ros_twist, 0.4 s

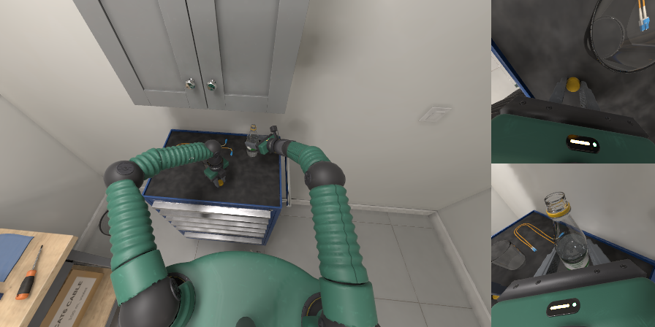R 764 47 105, 56 66 -50, 76 -65 0, 59. L 548 189 14, -1 0 -100, 80 -59 0, 31. Base. Camera 108 10 839, 57 6 -82, 11 -99 0

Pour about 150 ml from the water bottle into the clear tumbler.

right_twist: {linear: {x: -0.003, y: 0.001, z: 0.016}, angular: {x: 0.00, y: -0.02, z: 0.00}}
right_gripper: {position: 0.055}
left_twist: {linear: {x: 0.001, y: 0.000, z: 0.012}, angular: {x: 0.00, y: 0.00, z: 0.00}}
left_gripper: {position: 0.027}
cmd_vel: {linear: {x: 0.000, y: 0.000}, angular: {z: 0.000}}
